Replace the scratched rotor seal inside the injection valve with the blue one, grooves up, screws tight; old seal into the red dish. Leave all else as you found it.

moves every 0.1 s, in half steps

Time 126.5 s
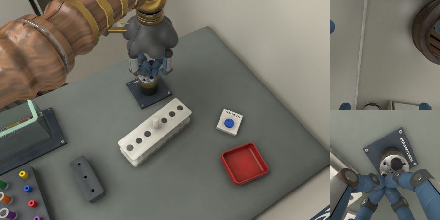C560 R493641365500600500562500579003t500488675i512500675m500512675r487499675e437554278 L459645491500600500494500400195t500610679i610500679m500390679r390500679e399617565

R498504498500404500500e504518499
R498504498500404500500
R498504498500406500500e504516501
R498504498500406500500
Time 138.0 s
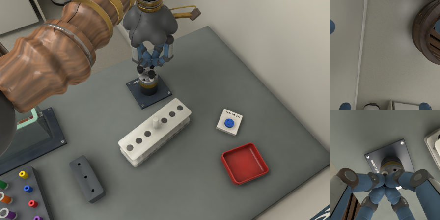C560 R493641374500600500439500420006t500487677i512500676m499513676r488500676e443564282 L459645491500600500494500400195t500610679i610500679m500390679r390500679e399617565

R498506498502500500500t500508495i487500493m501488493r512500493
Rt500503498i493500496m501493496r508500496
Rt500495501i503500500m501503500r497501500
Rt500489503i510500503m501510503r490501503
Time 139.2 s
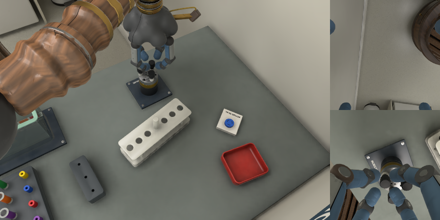C560 R493641374500600500439501420027t500476679i524500679m500524679r476500679e443564282 L459645491500600500494500400195t500610679i610500679m500390679r390500679e399617565

R498484498
R498482498
R498482498
R498482498e501486504
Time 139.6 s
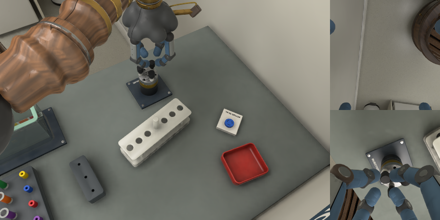C560 R493638374500600500439501420028t500476679i524500679m500524679r476500679e443563282 L459645491500600500494500400195t500610679i610500679m500390679r390500679e399617565

R498484498
R498488498
hold
hold
hold
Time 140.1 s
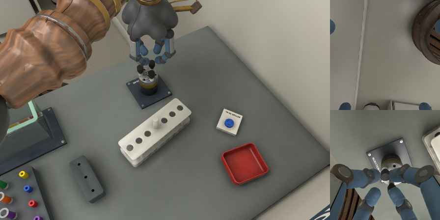C560 R493636374500600500439501420028t500476679i524500679m500524679r476500679e442561282 L459645491500600500494500400195t500610679i610500679m500390679r390500679e399617565

R497498496500540500500t500495500i505500500m500505500r495500500
R495496493500578500500t500489500i511500500m500511500r490500500e501490504
R495494493500592500500t500485500i516500500m500516500r485500500e498482502
R495494493500592500500t500483500i518500500m500518500r482500500e498482502
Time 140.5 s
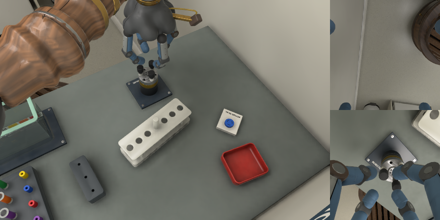C560 R492635373500600500410500457046t500466679i532500679m500532679r468500679e442558282 L459645491500600500494500400195t500610679i610500679m500390679r390500679e399617565

R495494493500592500500t500488500i514500500m500514500r486500500e498486500
R495494493500594500500t500493500e498488500
R495496493500594500500e498486502
R495494493500594500500e496484499
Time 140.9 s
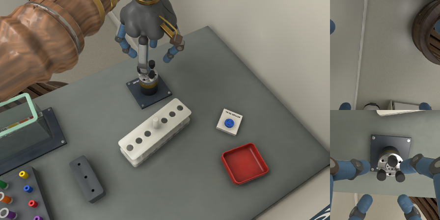C560 R492635372500600500404500526072t500454679i546500679m500546679r454500679e441554281 L459645491500600500494500400195t500610679i610500679m500390679r390500679e399617565

R495494493500596500500e496484499
R495494493500596500500e496482501
R495494493500596500500e496480503
R495494493500596500500e496480503
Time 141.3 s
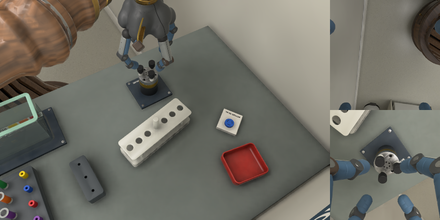C560 R491634371500600499446501584072t500454679i546500679m500546679r454500679e439550281 L459645491500600500494500400195t500610679i610500679m500390679r390500679e399617565

R495494493500596500500e496480503
R495494493500596500500e496482503
R495494493500598500500e497480505
R497494492502582500500e494480503
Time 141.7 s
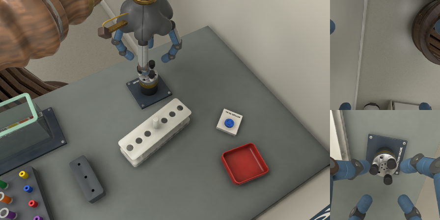C560 R490633369500600499518501598072t500454679i546500679m500546679r454500679e438544281 L459645491500600500494500400195t500610679i610500679m500390679r390500679e399617565

R497496496502542500500
R497498496500512500500
hold
R498500498
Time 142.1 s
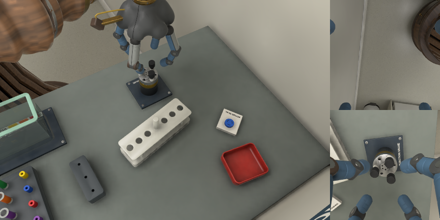C560 R490632369500600500537500593072t500454679i546500679m500546679r454500679e437542281 L459645491500600500494500400195t500610679i610500679m500390679r390500679e399617565

R498506498
R498522498
R498540498
R498556498e513532502
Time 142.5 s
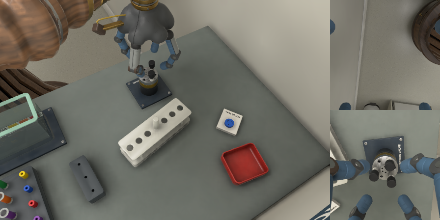C560 R490637369500600500536501593072t500454679i546500679m500546679r454500679e438546281 L459645491500600500494500400195t500610679i610500679m500390679r390500679e399617565

R496564499e513534502
R496560499e513536502
R498552498e511532502
R497538496
